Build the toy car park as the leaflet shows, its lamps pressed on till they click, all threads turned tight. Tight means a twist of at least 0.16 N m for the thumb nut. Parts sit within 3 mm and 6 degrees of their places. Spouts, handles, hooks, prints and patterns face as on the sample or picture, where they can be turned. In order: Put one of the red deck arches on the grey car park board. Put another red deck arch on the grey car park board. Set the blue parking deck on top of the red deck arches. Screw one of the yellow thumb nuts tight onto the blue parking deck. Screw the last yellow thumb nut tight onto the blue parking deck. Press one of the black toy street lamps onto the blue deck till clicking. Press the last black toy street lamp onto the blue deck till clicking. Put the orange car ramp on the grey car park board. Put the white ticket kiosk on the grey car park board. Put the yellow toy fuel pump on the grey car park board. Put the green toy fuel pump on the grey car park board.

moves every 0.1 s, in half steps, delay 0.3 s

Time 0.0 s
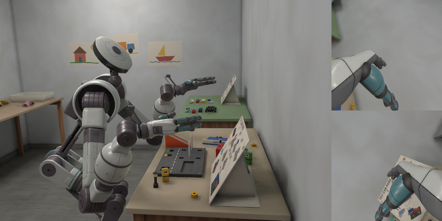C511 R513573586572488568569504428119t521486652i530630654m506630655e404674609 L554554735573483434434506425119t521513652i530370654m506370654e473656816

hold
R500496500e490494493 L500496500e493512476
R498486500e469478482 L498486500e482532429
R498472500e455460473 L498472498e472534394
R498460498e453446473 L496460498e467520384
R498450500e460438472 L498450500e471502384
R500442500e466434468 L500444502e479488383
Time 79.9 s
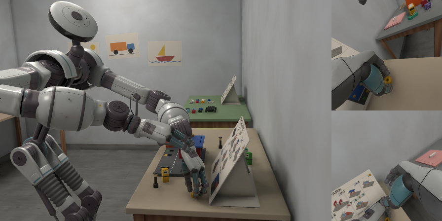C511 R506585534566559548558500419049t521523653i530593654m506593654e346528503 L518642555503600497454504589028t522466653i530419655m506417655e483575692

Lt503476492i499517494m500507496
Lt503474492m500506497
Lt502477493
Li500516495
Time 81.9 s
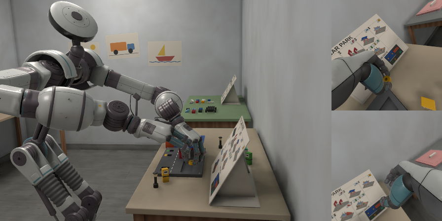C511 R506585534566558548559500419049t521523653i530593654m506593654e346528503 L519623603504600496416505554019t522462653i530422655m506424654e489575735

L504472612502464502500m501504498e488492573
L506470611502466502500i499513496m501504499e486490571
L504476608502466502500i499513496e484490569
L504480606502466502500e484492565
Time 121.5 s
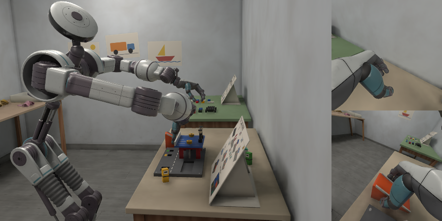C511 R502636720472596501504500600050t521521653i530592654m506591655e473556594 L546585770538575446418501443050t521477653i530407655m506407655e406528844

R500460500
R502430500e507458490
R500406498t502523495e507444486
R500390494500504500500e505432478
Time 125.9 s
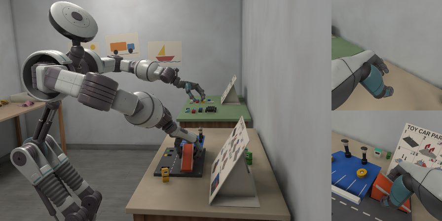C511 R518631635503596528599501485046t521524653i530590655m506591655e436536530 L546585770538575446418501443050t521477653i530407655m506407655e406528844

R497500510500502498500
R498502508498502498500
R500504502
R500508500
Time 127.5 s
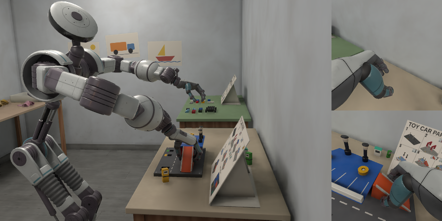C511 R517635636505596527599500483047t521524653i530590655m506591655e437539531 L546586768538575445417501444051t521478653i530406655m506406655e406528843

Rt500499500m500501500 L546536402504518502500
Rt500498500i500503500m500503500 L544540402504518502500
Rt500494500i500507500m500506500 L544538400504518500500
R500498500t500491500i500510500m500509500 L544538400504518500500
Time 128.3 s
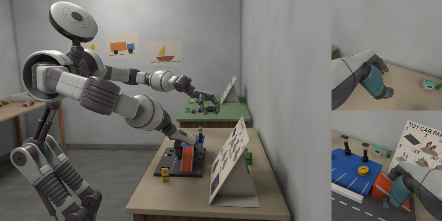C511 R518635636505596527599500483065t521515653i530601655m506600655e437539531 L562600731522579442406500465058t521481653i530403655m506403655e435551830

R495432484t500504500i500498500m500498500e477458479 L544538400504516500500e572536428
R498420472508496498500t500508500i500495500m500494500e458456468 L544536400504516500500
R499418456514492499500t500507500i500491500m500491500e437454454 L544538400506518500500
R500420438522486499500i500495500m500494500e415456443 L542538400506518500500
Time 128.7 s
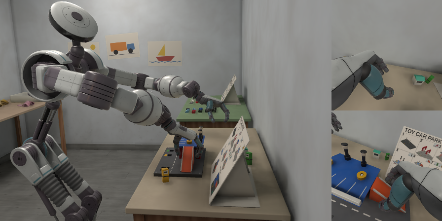C511 R517626634505596528599500483072t521512653i530604655m506604655e436534529 L571608711514581442403500477058t521481653i530403655m506403655e451559817

R502420428528482498500t500503500i500495500m500494500e401458440 L542536402504516500500
R502428426530482498500t500503500i500497500 L537532412504514498500
R502432434528484500500t500499500i500499500m500499500 L534526424504512498500
R501442440526486502500t500505499i500496499m500497499 L530528434504512500500
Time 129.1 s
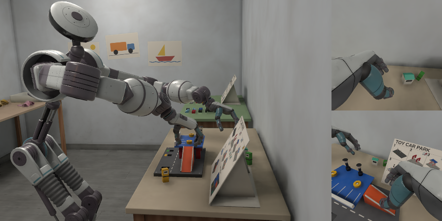C511 R517610625504592538599500490057t521519653i530597655m506596655e424525521 L580616690506583444401500490058t521481653i530403655m506403655e465565801

R505444444524488499500t500501500i500499500m500500499e443494477 L530524438502510498500
R505448446522488499500t500503500i500498500m500499500e445528477 L528524439502510498500
R503454448520488501500t500500501i500501500m500501500e451550479 L523524441502510500500
R501462456518490501500e461542484 L521520449502508500500
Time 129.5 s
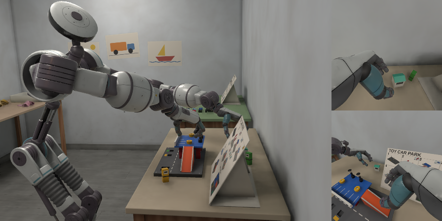C511 R517596613499584555600501501050t521522653i530593654m506592654e408518513 L586622675500584446400500499058t521481653i530403655m506403655e475569785

R500470470514492501500e477526491 L516514463502506498500
R501482486 L509504482
R500492498504498500500t500500499
hold
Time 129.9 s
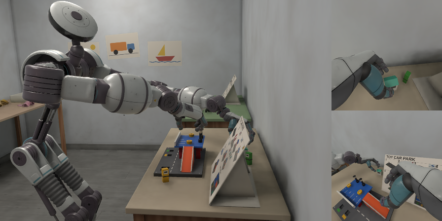C511 R518587603495576565600500508050t521523654i530593654m506593654e398525509 L591627663497585448400500506058t521481653i530403655m506403655e481570773

hold
L500516496
L500530492500498502500t500497500i500502500m500502500
L499540490t500494500i500505500m500505500e499512484
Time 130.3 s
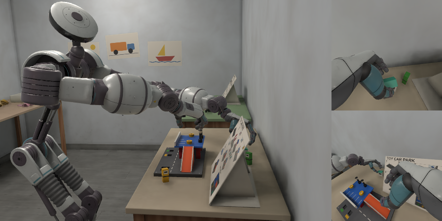C511 R518585603494574567600500510050t521523653i530593654m506593654e397526508 L592626663497585448400501507058t521481653i530403655m506403655e482571771

L501538490t500494500i500506500m500505500e499510484
L500534492t500495500i500506500m500505500e499512486
L496532492t500496500i500506500m500505500e499514488
L498516494t500496500i500506500m500505500
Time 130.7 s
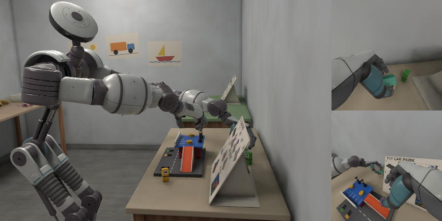C511 R518585603494574567600500510050t521523653i530593654m506593654e397526508 L592632661497585448400500506051t521477653i530406655m506406655e482573768

Lt500496500i500506500m500505500
L500500500t500496500i500506500m500505500
Lt500496500i500506500m500505500
Lt500501500i500501500m500505500
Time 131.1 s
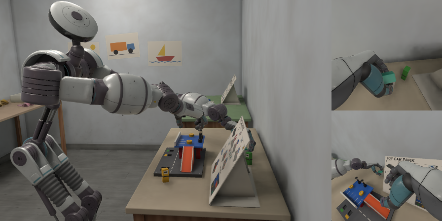C511 R518585603494574567600500510050t521523653i530593654m506593654e397526508 L591637660497585448400500506039t521472653i530414655m506412655e482575766

Lt500495499i500504499m500501499
Lt501487497i500508497m500502498
Lt502479495i500512496m500504498
L500496500t502479495i500512496m500505498
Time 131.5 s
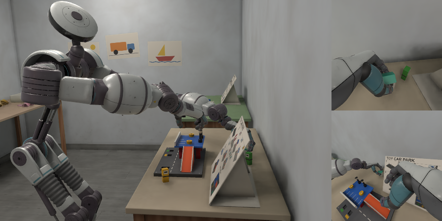C511 R518585603494574567600500510050t521523653i530593654m506593654e397526508 L591637660497585448400500506036t521473654i530417655m506417655e482575766

L500482500i500513497
L498460500
L486434495m500506499
L467418488e500468532
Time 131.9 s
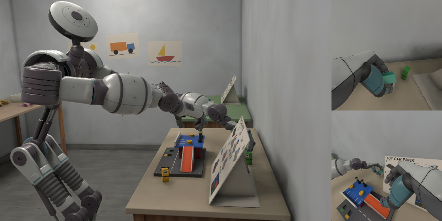C511 R518585603494574567600500510050t521523653i530593654m506593654e397526508 L591637660497585448400500506033t521470653i530418654m506416654e482575766

L441420479500502500500
L420432471
L404452466500504502500
L398464464500504502500e486498533
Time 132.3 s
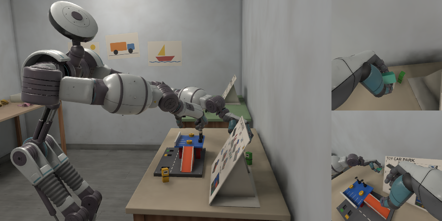C511 R518585603494574567600500510050t521523653i530593654m506593654e397526508 L587623658497585448400500506033t521470653i530418655m506416655e482571770

L394476464500504502500e486500529
L392482462500504502500e487504521
L392484462500504502500e487508515
L392486462500506502500e489510511
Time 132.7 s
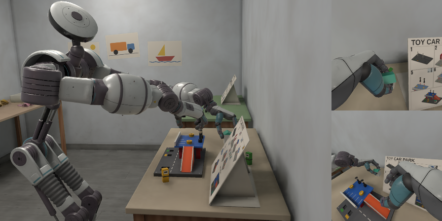C511 R518585603493574567600500510050t521523653i530593654m506593654e397526508 L565613650496585448400500508033t521470653i530418655m506416655e479569779

L390488462e492512506
L392486462500504502500e494512502
L392484462500504502500e496512496
L392486462502504502500e501514488
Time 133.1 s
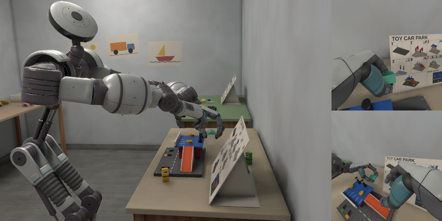C511 R518585603494574567600500510050t521523653i530593654m506593654e397526508 L545610644495585448400500510033t521470653i530418655m506416655e477570782

L392486462502504500500e501516484
L394490462500504500500e503518480
L396498462500506502500e501522476
L400510464e500528472
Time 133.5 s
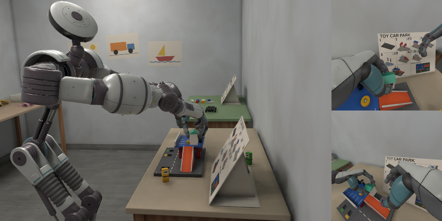C511 R518585603494574567600500510050t521523653i530593654m506593654e397526508 L523607636494585448401500511033t521470653i530418655m506416655e475573781

L410526467e496534472
L420544471500502500500e491542475
L437562478500504500500e483546483
L455572483e479546489
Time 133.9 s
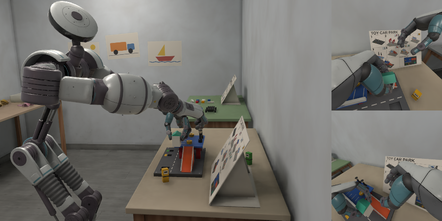C511 R518585603494574567600500510050t521523653i530593654m506593654e397526508 L502607629493585448401500514033t521470653i530418655m506416655e476578777

L475578491e476542497
L484578495e476538501
L494562498
L498548500
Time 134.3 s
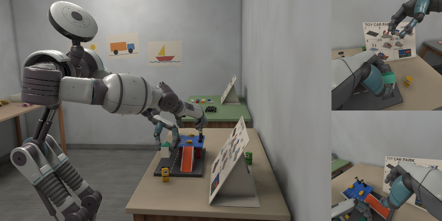C511 R518585603494574567600500510050t521523653i530593654m506593654e397526508 L491620625492585448401500516033t521470653i530418655m506416655e473587772

L500524500
hold
hold
L500500500
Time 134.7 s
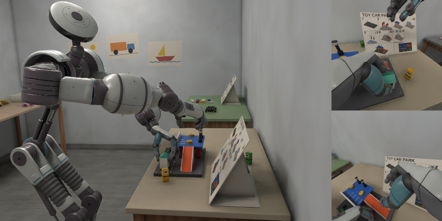C511 R518585603494574567600500510050t521523653i530593654m506593654e397526508 L489632624491585448401500516033t521470653i530418655m506416655e468593772

hold
L500502502502498500500
L502502504502496500500
L500502504502496500500
L500504502
L500508500
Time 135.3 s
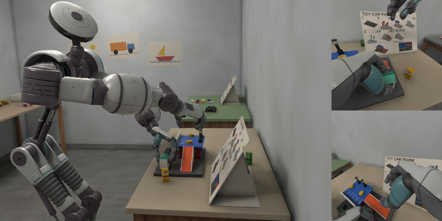C511 R518585603494574567600500510050t521523653i530593654m506593654e397526508 L489632625492585448401500515033t521470653i530418655m506416655e468594772

L500514500
L500518500
L500518500
L500510500
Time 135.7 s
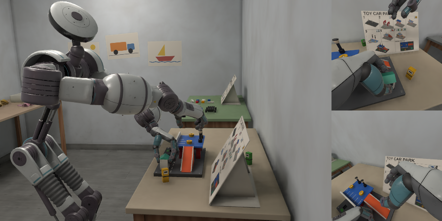C511 R518585603494574567600500510050t521523653i530593654m506593654e397526508 L489633625493586449401500514033t521470653i530418655m506416655e467595772

hold
hold
Lt502486497i499510497m500505498
L500500500t501495499i500503499m500502499e504494500
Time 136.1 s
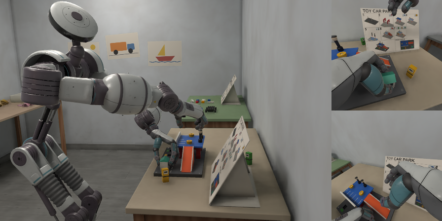C511 R518585603494574567600500510050t521523653i530593654m506593654e397526508 L489636625493586449401500514033t521470653i530418655m506416655e466596772

Lt500501500i500499500m500499500
hold
Li500499500m500499500
Lt500501500i500499500m500499500
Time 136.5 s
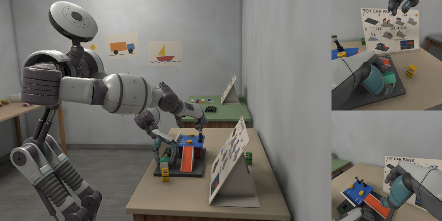C511 R518585603494574567600500510050t521523653i530593654m506593654e397526508 L489636625493586449401500514034t522471653i530417655m506416654e466596772

Lt500503500i500497500m500496500
Lt500507500i500491500m500493500
Lt500507500i500491500m500492500
L500496500t500504500m500495500
L500486504t500501500
L502472508498498500500t500497500i500501500m500501500
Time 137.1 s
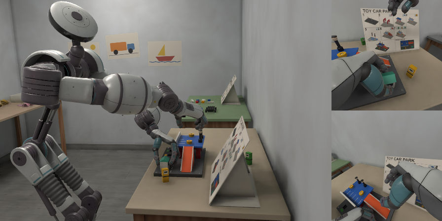C511 R518585603494574567600500510050t521523653i530593654m506593654e397526508 L489636625493586449401500514043t521475653i530412655m506411655e467595772

L502454506494494500500e506490506
L498444498490488501500e504496498
L495454480484482501500e497518480
R500500500 L494472464480478501500
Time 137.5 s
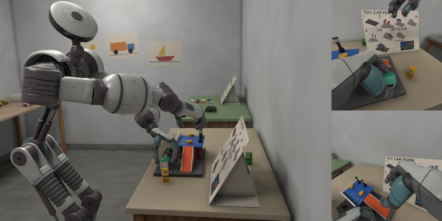C511 R518585603494574567600500510050t521523653i530593654m506593654e397526508 L489633626493585449401500513052t521478653i530406655m506407655e467595773

L491490451478474499500
L491492447478472499500
L489496447478472497500e470562434
L491500447478474495500e470558434
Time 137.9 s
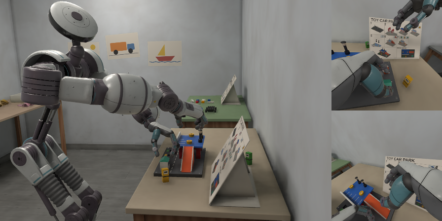C511 R518585603494574567600500510050t521523653i530593654m506593654e397526508 L489623621500578438400500500048t521476653i530407655m506408655e465601767

L489508445478474495500e464558432
L489516445480476495500e462556432
L492520457488484495500
L496524472494492498500
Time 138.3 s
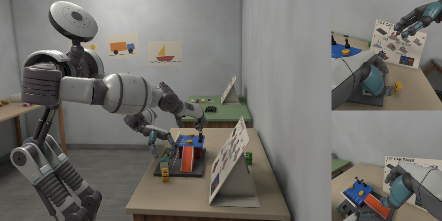C511 R518585603494574567600500510050t521523653i530593654m506593654e397526508 L488622610514568428402500481048t521476653i530408655m506408655e459613754

L499516488
hold
L500500500
hold
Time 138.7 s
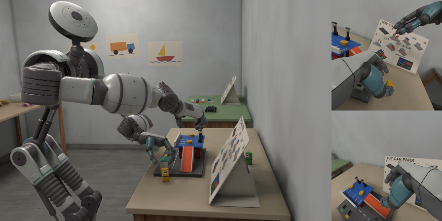C511 R518585603494574567600500510050t521523653i530593654m506593654e397526508 L487625602523562425404501472048t521476653i530408655m506408655e455619746

hold
hold
hold
L502500500
hold
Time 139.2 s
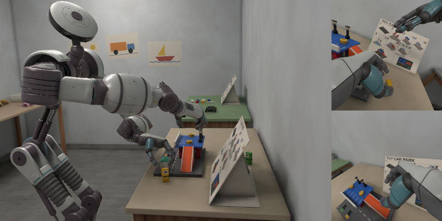C511 R518585603494574567600500510050t521523653i530593654m506593654e397526508 L487626601523562425404500471048t521476653i530408655m506408655e454619746

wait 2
L502510494
L505524486t500499500i500503500m500502500
L507534480500498500500t500496500i500506500m500505500e493510486
L507534480m500505500e495508486
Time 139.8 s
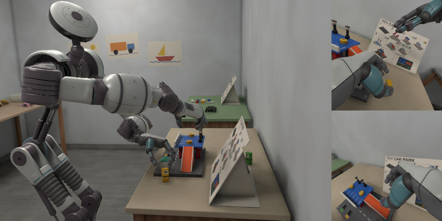C511 R518585603494574567600500510050t521523653i530593654m506593654e397526508 L487626601523562425404501471048t521476653i530408655m506408655e454619746

L505530484t500496500i500506500m500505500e495506488
L503524486t500496500i500506500m500505500e494506492
Lt500496500i500506500m500505500
Lt500496500i500506500m500505500
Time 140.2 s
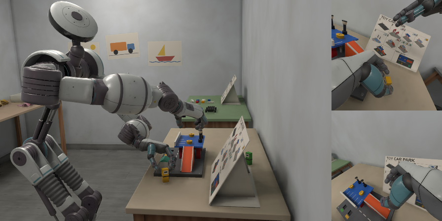C511 R518585603494574567600500510050t521523653i530593654m506593654e397526508 L488632598523562425404501471040t522473653i530413655m506412655e453621743

Lt500496500i500506500m500505500
Lt500496500i500506500m500505500
Lt500499500i500504500m500505500
Lt499500500i500501500m500506500
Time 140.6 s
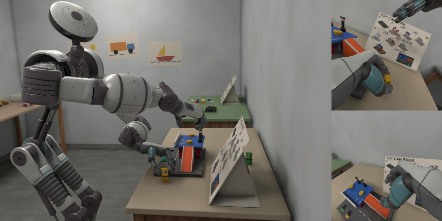C511 R518585603494574567600500510050t521523653i530593654m506593654e397526508 L489634596523561425404501471029t522469653i530420655m506418655e452621742

Lt500495499i499505499m500501499
Lt501487497i499508497m500501498
L498500500t501481495i499511496m500503498
L490488501t501481495i500511496
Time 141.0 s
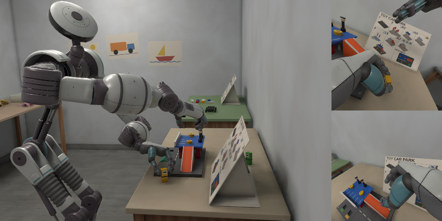C511 R518585603494574567600500510050t521523653i530593654m506593654e397526508 L489634596523561425404501471026t522469654i530423655m506423655e452621742

L476470505i500512496m500505498
L455446509t502483496e500502494
L441432519500496500500e499504490
L440428541500486500500e488510491
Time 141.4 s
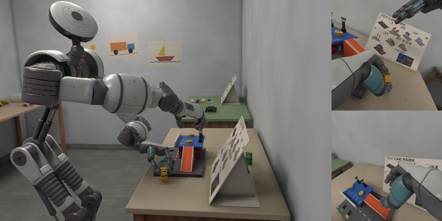C511 R518585603494574567600500510050t521523653i530593654m506593654e397526508 L487633597524562425404501471023t521466653i530424655m505422654e452622742

L446434563500476500500e478518493
L461448580500466500500e472522498
L477466589500462500500e468522502
L491480592500460498500e448534505
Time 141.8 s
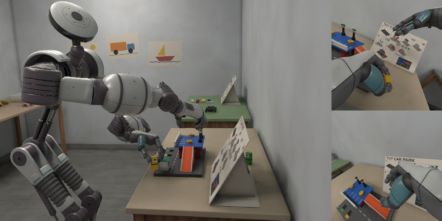C511 R518585603494574567600500510050t521523653i530593654m506593654e397526508 L477620603528561426406500465023t521467653i530424655m505422654e451623741

L497490592500460498500e410556503
L501494590500458500500e376570495
L503494590500458500500e363568486
L503494590502458500500e359560480
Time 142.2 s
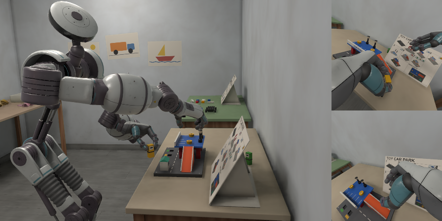C511 R518585603494574567600500510050t521523653i530593654m506593654e397526508 L473613621546561435418501442023t521467653i530424655m505422654e444628742

L503496590502458498500e355550474
L505496588500458498500e356540466
L505498588500458498500e356532458
L509502589502458498500e369522452
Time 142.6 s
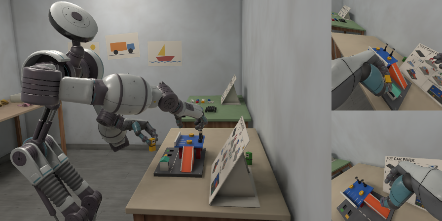C511 R518585603494574567600500510050t521523653i530593654m506593654e397526508 L474611640561561450437500422023t521467653i530424655m505422654e418641741

L513506585502458498500e391512454
L521516579502460498500e434506470
L532528570502464498500e473502488
L545542555502470498500e496500502
